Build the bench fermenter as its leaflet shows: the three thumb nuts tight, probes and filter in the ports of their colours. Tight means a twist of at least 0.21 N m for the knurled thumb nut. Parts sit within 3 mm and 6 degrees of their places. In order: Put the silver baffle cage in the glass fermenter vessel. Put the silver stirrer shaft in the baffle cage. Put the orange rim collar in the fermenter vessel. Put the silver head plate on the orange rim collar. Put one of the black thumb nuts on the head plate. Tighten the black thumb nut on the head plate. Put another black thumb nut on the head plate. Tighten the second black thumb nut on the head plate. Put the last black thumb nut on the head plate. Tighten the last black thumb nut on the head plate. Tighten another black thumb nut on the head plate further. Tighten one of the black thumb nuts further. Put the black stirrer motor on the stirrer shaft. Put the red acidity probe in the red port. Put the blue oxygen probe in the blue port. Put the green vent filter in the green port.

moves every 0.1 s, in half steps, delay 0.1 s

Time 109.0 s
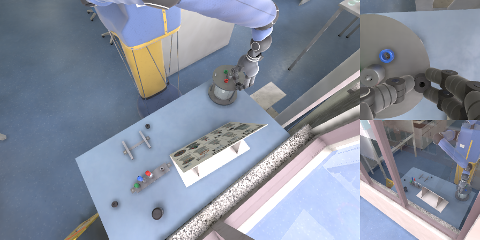C565 R582682388500600500548500412013t500481675i515517677m485516677e492546355

R501496504500548500500t500516493
R503496504500570500500
R503496504500588500500
R505496503500598500500
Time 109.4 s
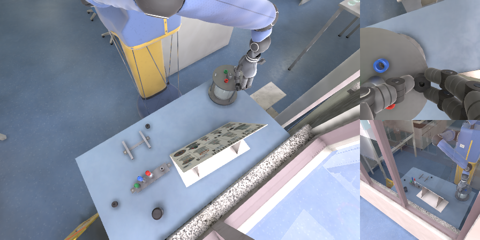C565 R582683388500600500516500401013t500480676i515516677m485516677e491550352

R505496503500602500500
R505496503500604500500
R505496503500604500500e498536484
R504496501500604500500
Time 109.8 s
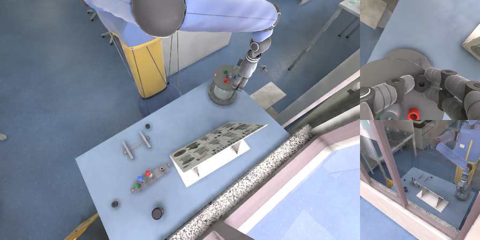C565 R583683388500600500437500422013t500481676i515516677m485517677e490561347

R504496501500602500500
R504496501500600500500
R504496501500600500500
R504496501500600500500
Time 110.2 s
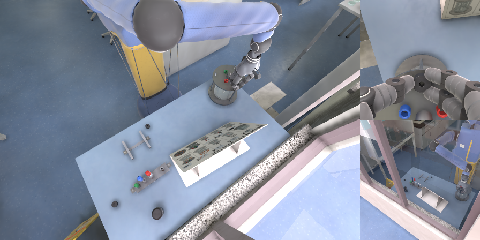C565 R583683387500600500403500477013t500481675i515516677m485517677e490567345

R502496500500598500500
R502496500500598500500e497530490
R502496500500600500500
R502496502500598500500e499524494
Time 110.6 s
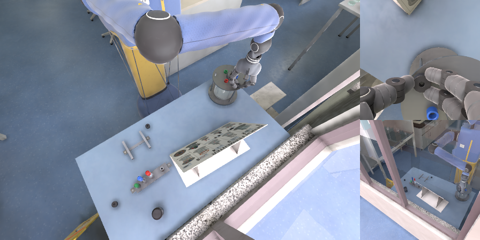C565 R583683387500600500412500548013t500481675i515516677m485517677e489574342

R502496502500594500500e500492502
R502496502500590500500
R502494502498588500500e500510498
R502494502500588500500e500510498
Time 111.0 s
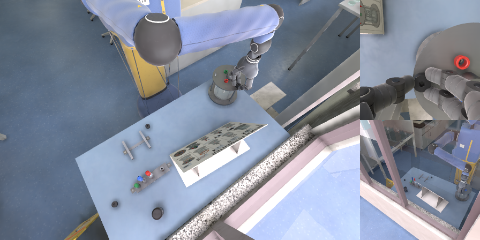C565 R582683387500600500464500593013t500481675i515516677m485517677e488575342

R500496502500588500500e498484502
R500494502500588500500
R501494504500588500500
R503496504500588500500e500508498
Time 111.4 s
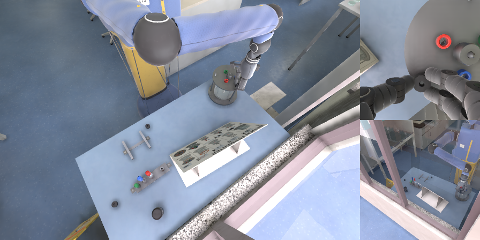C565 R582683387500600500528500596013t500481675i515516677m485517677e488575342

R501496504500588500500e503482506
R501494504500588502500
R503494504500588502500e502516498
R503496504500588500500e500492502
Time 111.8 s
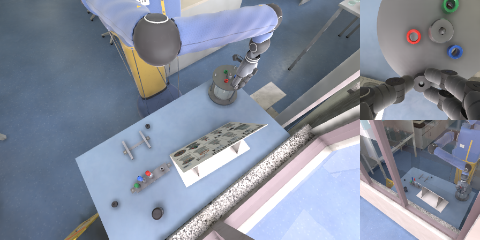C565 R582683387500600500580500560013t500480676i515516677m485516677e488575341

R501496504500588500500e501484504
R501494504500590500500
R503494504500594500500
R503496504500594500500e502518498
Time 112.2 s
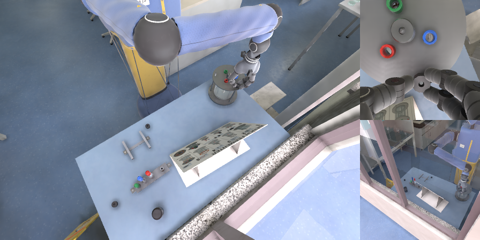C565 R582684387500600500599500489013t500480676i515516677m485516677e488577341

R503496506500584500500e503480506
R503496506500568500500e506450515
R503496504500540500500e504460512
hold
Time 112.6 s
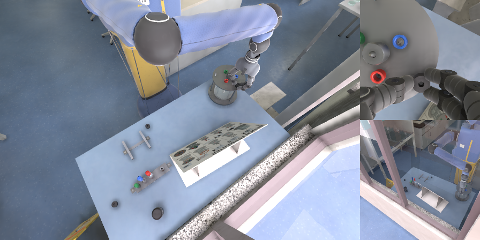C565 R582684387500600500580500440013t500480676i515515677m485516677e489572343

R501496504
hold
Rt500513495i500490496m500492497
R501496504500498500500t500504499i500497499m500497499e503488506
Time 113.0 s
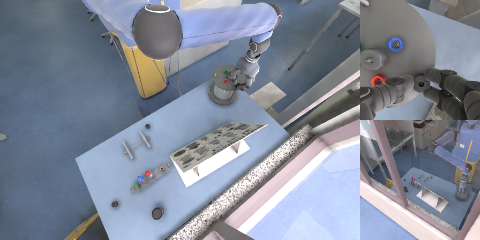C565 R582684388500600500576500435013t500480676i515515677m485516677e489570343

R501496504500496500500t500499500i500501500m500501500e503476510
R501496504500494500500t500498500i500502500m500502500e503476510
R501496504500488500500t500497500i500503500m500503500e503480508
R500496502500466500500t500496500i500504500m500504500
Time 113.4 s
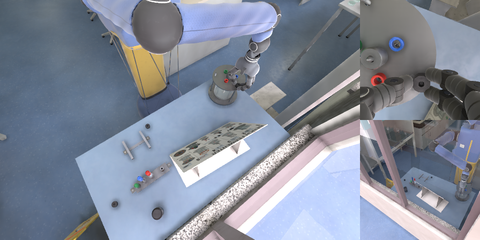C565 R582683388500600500578500437017t500478676i515518678m485518677e489566345

R500496502500442500500t500496500i500507500m500507500e501478508
R500498500500422500500m500507500
R498498500500410500500e502468514
R498498500500408500500m500501500
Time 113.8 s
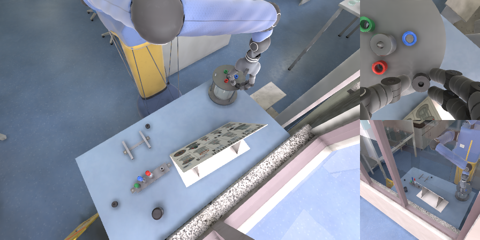C565 R582683387500600500596500472028t500474676i515524678m485524678e489561347

R500496500500412500500
R502498502500414500500e503488508
R502498500500410498500
R502500502500404498500
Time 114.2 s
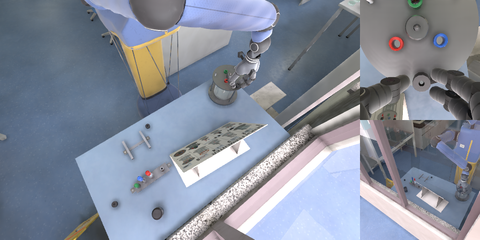C565 R582683387500600500593500537030t500473676i515525678m485526677e490555349

R502498502500400500500m500500501e510464523
R502498502498398500500
R502496502500398498500
R501498504500398500500e508464527
